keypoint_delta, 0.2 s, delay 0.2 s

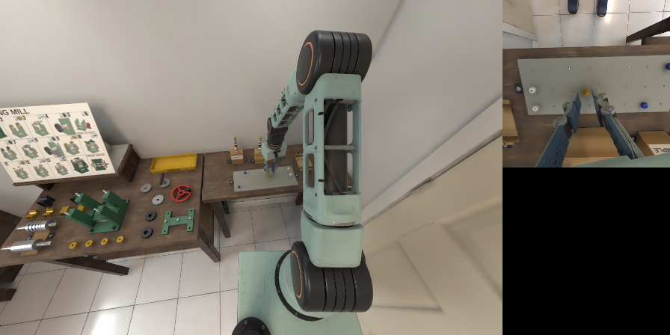R 98 679 517, 0 100 1, -93 0 -36, 25. Base. Camera 733, 0 79 62, 100 0 0

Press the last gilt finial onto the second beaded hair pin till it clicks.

R500505500496500498504500501 B500500500
